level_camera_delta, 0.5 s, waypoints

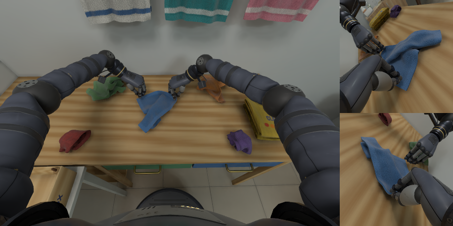R 28 539 490, -7 100 0, -100 -7 -1, 0, tips 15 43 123, 23 49 125, 4 44 123, -13 47 121, -28 49 109. L -160 538 498, 7 100 -2, -97 7 21, 0, tips 13 -48 123, 20 -51 126, 4 -49 125, -12 -47 122, -27 -49 109. Base. Head 0 54. Camera 1357, 0 81 58, 100 0 0

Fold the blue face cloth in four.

R500498500501500500501t504528486i496481491m500497498r500500500l500501500 L499498500501500501500t503499500i500503499m500500499r500497500l500496500 B500500500
